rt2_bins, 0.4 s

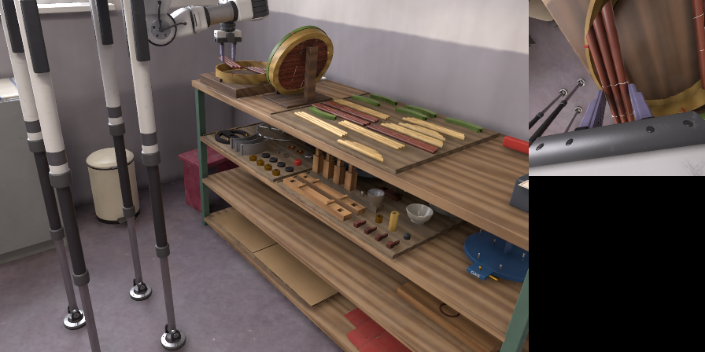R 693 314 956, -1 0 -100, 97 -24 -1, 38. Base. Camera -354 -1409 1365, 53 73 -44, 81 -58 2

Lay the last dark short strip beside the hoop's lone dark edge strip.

0 162 145 113 129 127 161 188 128 128 128
